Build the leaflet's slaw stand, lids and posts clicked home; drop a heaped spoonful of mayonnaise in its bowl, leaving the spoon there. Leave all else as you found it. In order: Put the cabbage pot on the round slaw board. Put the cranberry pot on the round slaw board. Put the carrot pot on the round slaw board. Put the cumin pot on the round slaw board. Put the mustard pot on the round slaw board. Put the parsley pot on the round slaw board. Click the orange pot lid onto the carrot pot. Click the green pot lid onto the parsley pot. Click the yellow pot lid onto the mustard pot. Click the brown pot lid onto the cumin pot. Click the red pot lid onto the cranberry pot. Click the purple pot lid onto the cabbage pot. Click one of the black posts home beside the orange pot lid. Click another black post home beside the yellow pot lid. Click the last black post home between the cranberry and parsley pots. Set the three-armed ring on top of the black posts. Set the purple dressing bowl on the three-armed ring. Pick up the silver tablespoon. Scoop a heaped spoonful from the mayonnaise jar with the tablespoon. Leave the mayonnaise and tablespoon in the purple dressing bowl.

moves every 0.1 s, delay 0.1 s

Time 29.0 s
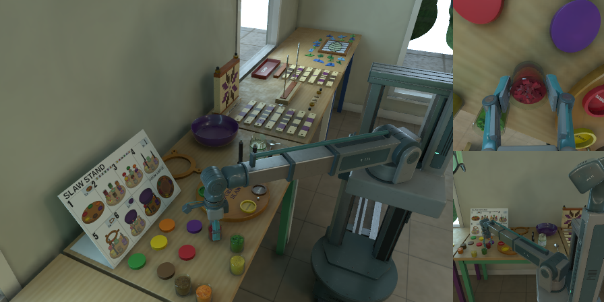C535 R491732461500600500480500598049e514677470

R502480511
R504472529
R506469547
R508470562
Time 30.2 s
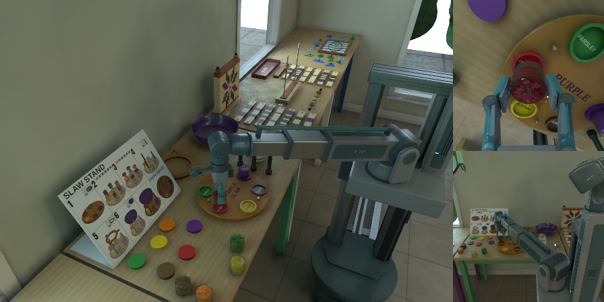C535 R495719492500600500480500598049e519666497

R500508500
R500516500
R500522500
R500522500
R500516500
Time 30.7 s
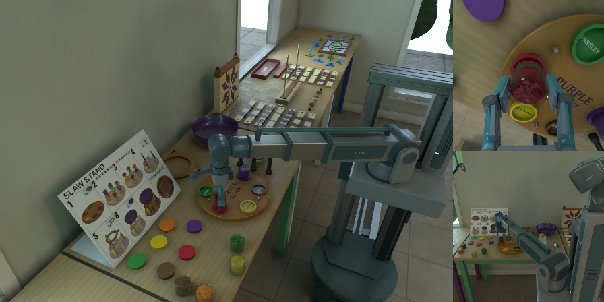C535 R495723492500600500480500598049e519669497

hold
hold
hold
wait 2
R500501500500500500517
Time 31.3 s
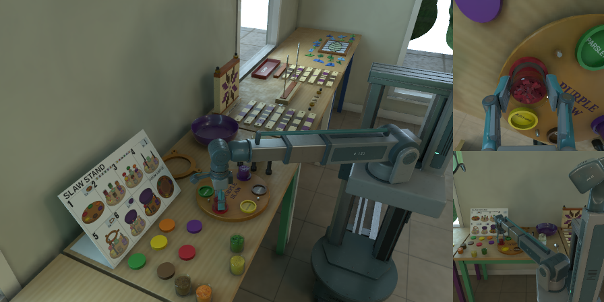C535 R495727492500600500480500598049e519672497

hold
hold
hold
hold
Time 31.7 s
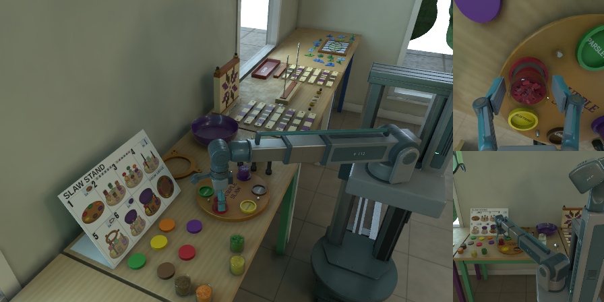C535 R495727492500600500480500598066e519672497

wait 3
R500490500
R500478498
R499463490
R498454478
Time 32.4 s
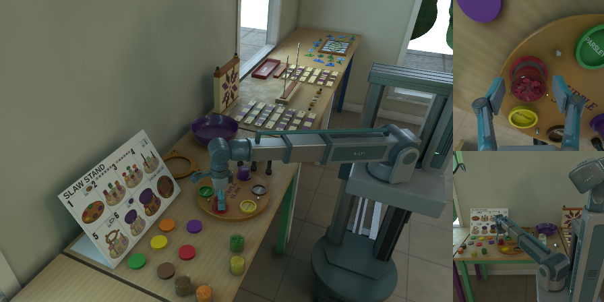C535 R495725492500600500480500598066e519670497

R496460460
R494472444
R492487433
R492496428
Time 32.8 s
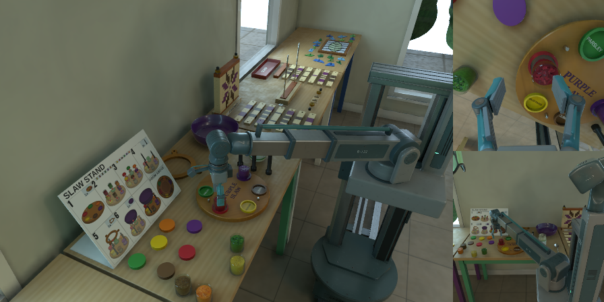C535 R493711479500600500480500598066e516659483

R492501426
R492504426500500500503
R491504426
R491505426
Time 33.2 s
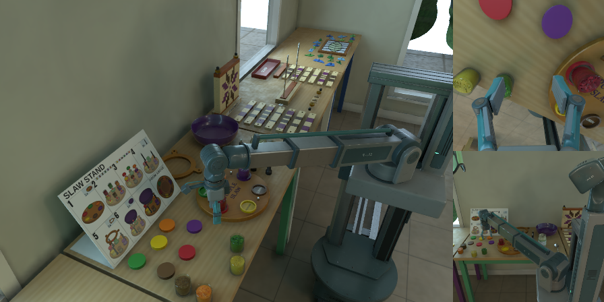C535 R491711455500600501480500598068e513659462

R492505426
R492505426
R492505426
R492505426
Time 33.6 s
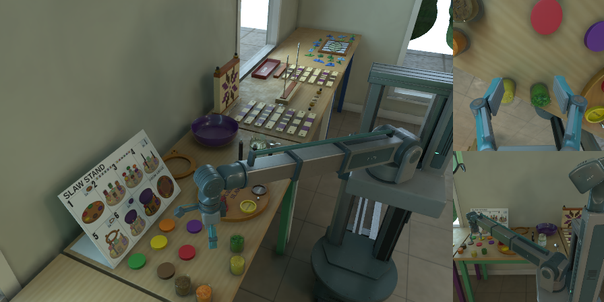C535 R488713435500600501481499598069e510660446

R492506427
R492507429
R493510441
R495513456
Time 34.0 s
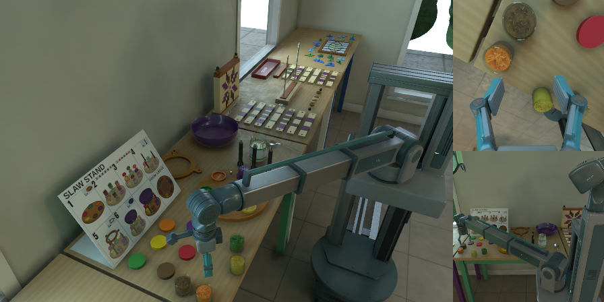C535 R485715408500600501480499598069e505662420

R497511474
hold
R500502496
hold
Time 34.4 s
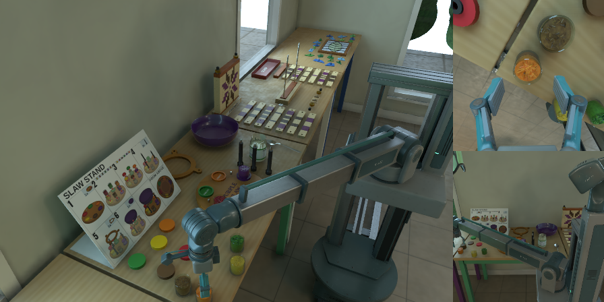C535 R484718400500600501481500598069e504664414

hold
hold
R500513500
R500526500
R500539500
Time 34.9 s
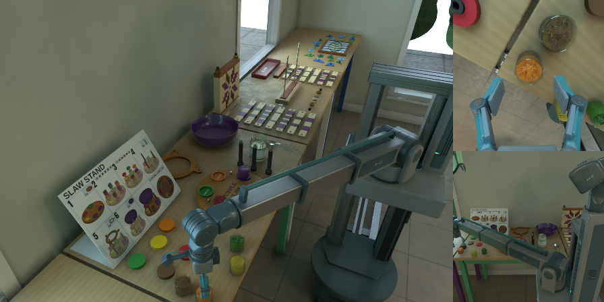C535 R484720400500600500480500598069e505667414

R500541500
R501531501
R500517501
R500507500
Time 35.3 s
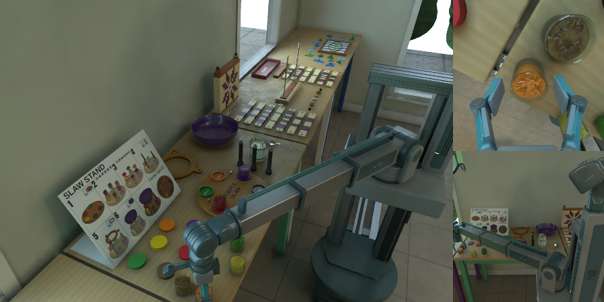C535 R484731400500600500480500598069e505675414

R500502500
hold
hold
R500500500500500500476
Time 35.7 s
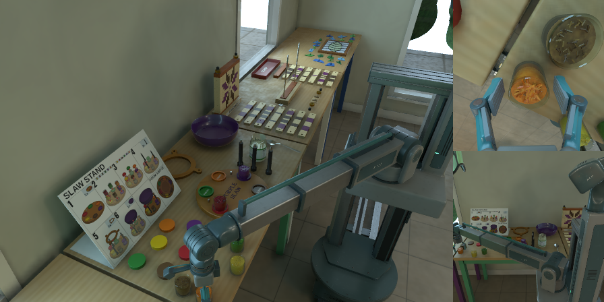C535 R484732400500600500480500598069e505677414

hold
hold
hold
hold
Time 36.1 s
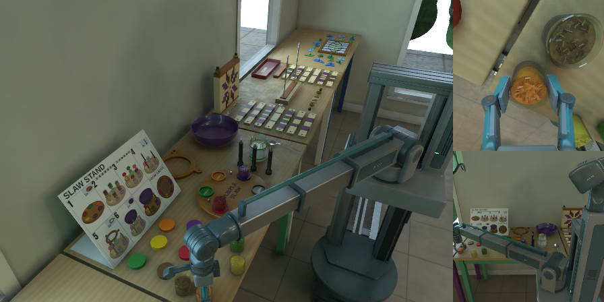C535 R484732400500600500480500598049e505677414

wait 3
R500490503
R501480508
R502471525
R503469543
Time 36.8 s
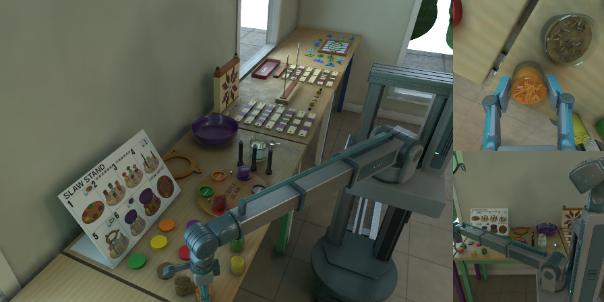C535 R485729401500600500480500598049e505672416

R503472559
R504477567
R505482570
R505485572
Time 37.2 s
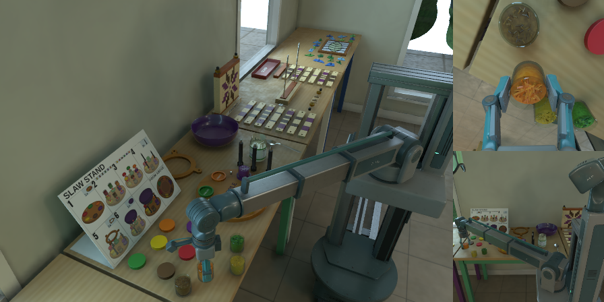C535 R485721416500600500480500598049e506667430

R505487573
R505488573
R504489573
R504488573
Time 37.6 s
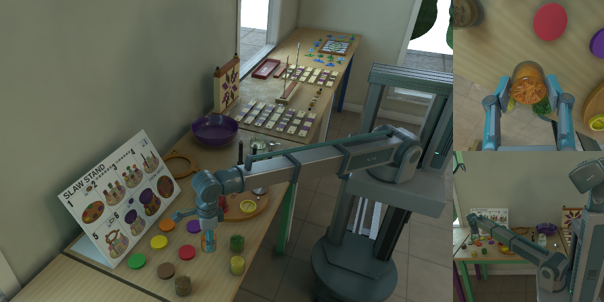C535 R487717439500600500480500598049e509663451

R504488573
R505488573
R505489573
R505489573
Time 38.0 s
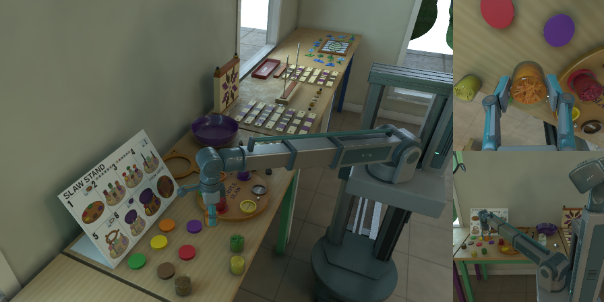C535 R488712466500600500480500598049e512659477

R505488573
R505488573
R505488573
R505489573
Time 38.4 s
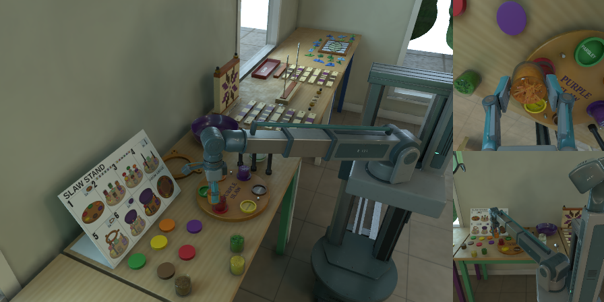C535 R490709489500600500480500598049e514656497

R504489573
R504490573
R505495573
R505502573
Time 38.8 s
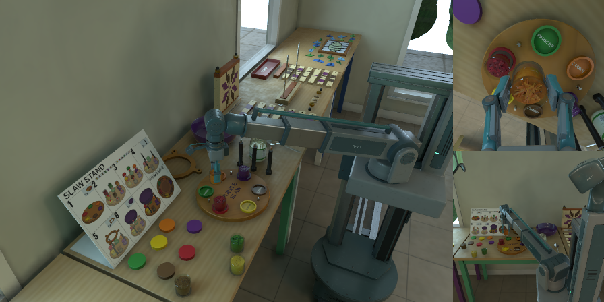C535 R491705513500600500480500598049e516654518

R505516568
R504529560
R503537542
R502536525
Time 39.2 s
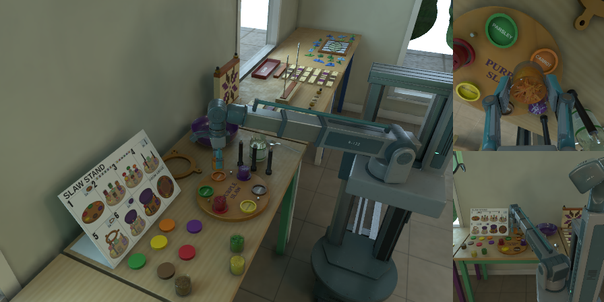C535 R492709532500600500480500598049e517657532

R501526511
hold
hold
R500501500
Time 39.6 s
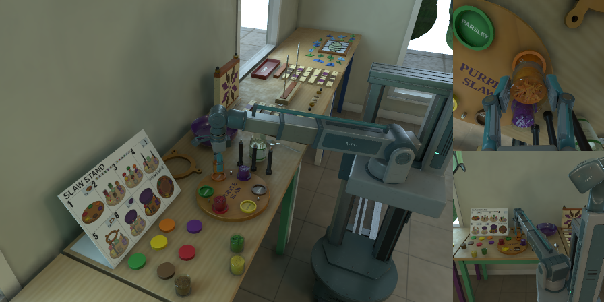C535 R493719538500600500480500598049e517665537

hold
hold
R500508500
R500516500
R499522500
